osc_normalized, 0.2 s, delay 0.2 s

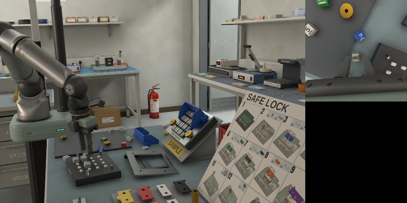R 538 196 32, -5 7 -100, 84 54 0, 27. Base. Camera 1634 119 428, -94 28 -21, 29 96 -3

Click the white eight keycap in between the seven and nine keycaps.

[0.001, 0.000, -0.015, 0.000, 0.000, 0.000, 0.51, 0.000, 0.000, 0.000]
